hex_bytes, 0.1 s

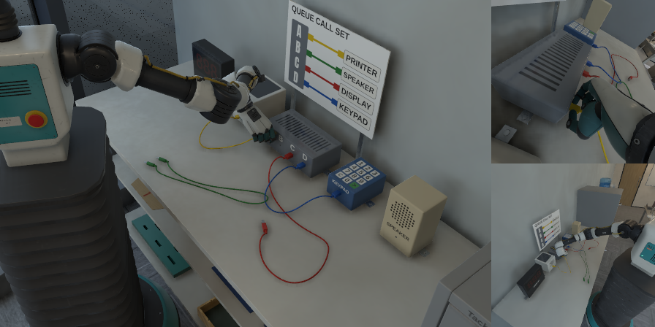R 70 1086 1385, 19 97 14, 61 -1 -79, 4, tips 15 33 106, 18 60 108, 6 45 63, -10 43 56, -22 42 51. Base. Camera 1119, 0 65 76, 100 0 0

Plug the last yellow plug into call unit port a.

81480280F7F97F3826FFF800800800800800800800800800800800800800800800800800800
